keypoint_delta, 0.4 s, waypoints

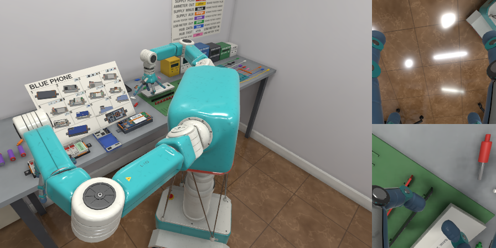R -174 654 1123, 0 100 0, -53 0 85, 29, tips 0 -21 111, 96 0 108, 0 21 111, -94 0 110. L -361 573 425, 0 100 0, 19 0 98, 126, tips 0 73 123, 73 0 123, 0 -73 123, -73 0 123. Base. Camera 729, 3 62 79, 100 -6 0

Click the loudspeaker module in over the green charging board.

R464506644492500503510499502t500500501i500500500m500500500r497500497 L500501500 B500500500
